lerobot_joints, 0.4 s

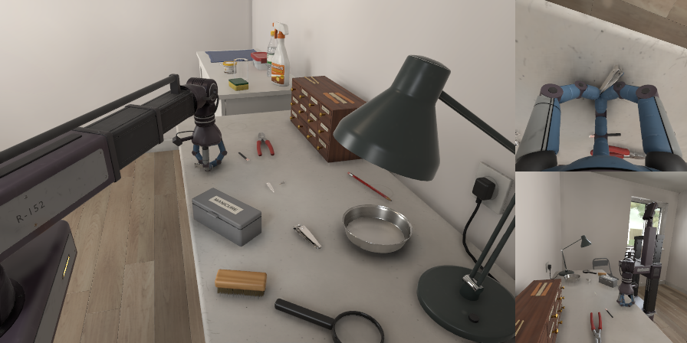R joints -56 138 139 0 -87 -19, 455 607 -1, 3 4 -100, 26 96 5, 2, tips 0 -11 132, 7 4 132, -6 3 132. Torso joints 504. Camera 360 -427 541, 20 86 -48, 97 -23 -1
{"j1.pos": -56.3, "j2.pos": 138.5, "j3.pos": 138.5, "j4.pos": -0.1, "j5.pos": -87.0, "j6.pos": -18.7, "grip.pos": 1, "thumb_x.pos": 0.0, "thumb_y.pos": -11.2, "thumb_z.pos": 131.6, "index_x.pos": 7.1, "index_y.pos": 4.3, "index_z.pos": 132.1, "middle_x.pos": -6.2, "middle_y.pos": 3.3, "middle_z.pos": 132.2, "t1.pos": 504.4}

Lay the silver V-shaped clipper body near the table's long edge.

{"j1.pos": -56.3, "j2.pos": 108.2, "j3.pos": 108.3, "j4.pos": -0.3, "j5.pos": -72.5, "j6.pos": -18.7, "grip.pos": 0, "thumb_x.pos": 0.0, "thumb_y.pos": -6.8, "thumb_z.pos": 129.2, "index_x.pos": 0.2, "index_y.pos": 0.0, "index_z.pos": 127.4, "middle_x.pos": 0.7, "middle_y.pos": -0.7, "middle_z.pos": 127.4, "t1.pos": 504.5}
